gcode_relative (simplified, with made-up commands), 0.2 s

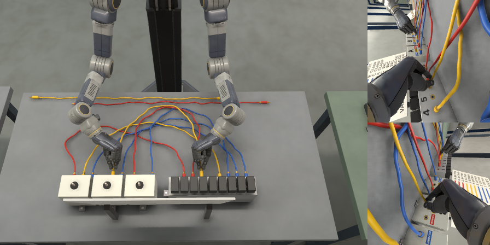R 647 -186 55, 76 -1 -65, 6 100 4, 0, tips 14 39 125, 16 55 127, 7 45 63, -10 43 56, -22 42 51. L 651 155 55, 77 -3 -64, 0 100 -4, 0, tips 16 -38 125, 17 -55 127, 6 -45 63, -10 -43 56, -22 -42 50. Base. Camera 1076 81 1202, -47 1 -88, 1 100 0

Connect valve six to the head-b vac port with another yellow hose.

T1 G91 G1 X2.9 Y2.1 Z0.1 A-0.3 B0.5 C-1.6 S0.0
T2 G91 G1 X2.7 Y1.7 Z0.1 A-0.3 B-0.6 C-1.7 S0.1
